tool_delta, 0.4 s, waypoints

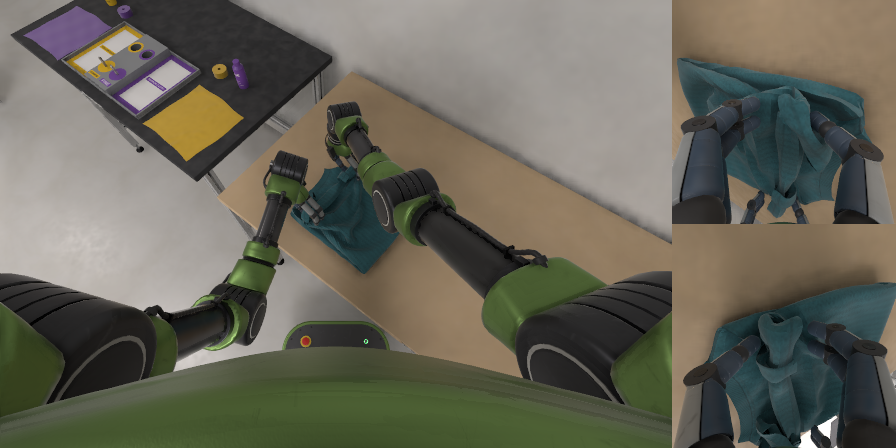R 53 831 556, 36 90 -24, 68 -43 -59, 52, tips 0 -35 145, 12 34 147, -12 34 147. L -78 831 398, 36 90 -23, -68 42 60, 52, tips 0 35 146, 12 -34 147, -12 -34 147. Base. Head 0 66. Camera 879, 0 91 40, 100 0 0

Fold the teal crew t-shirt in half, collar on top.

R501481464523497499501t500500500i500500500m500500500 L498520465477503499501t500501500i500499500m500500500 B500500500
